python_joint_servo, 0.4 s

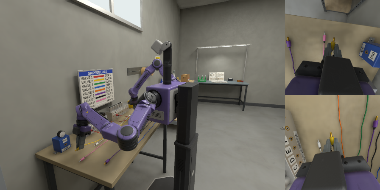R joints 142 2 33 113 -33 -58 153, 438 -113 66, 8 -24 -97, -96 -29 0, 12. L joints 136 119 53 119 -71 -135 149, 325 562 66, -2 25 -97, 99 13 1, 12. Torso joints 727. Base. Camera -390 943 521, 56 -80 -22, -82 -57 -2
right.servo_j([2.487, 0.035, 0.574, 1.965, -0.583, -1.019, 2.669])
right.gripper.move(0.012)
left.servo_j([2.373, 2.069, 0.922, 2.076, -1.232, -2.349, 2.600])
left.gripper.move(0.012)
torso.move(0.727)
base.move(0.000, 0.000, 0.000)

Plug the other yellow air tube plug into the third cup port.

right.servo_j([2.577, 0.115, 0.652, 1.958, -0.519, -1.173, 2.546])
right.gripper.move(0.000)
left.servo_j([2.052, 2.066, 1.326, 2.213, -0.990, -2.425, 2.589])
left.gripper.move(0.000)
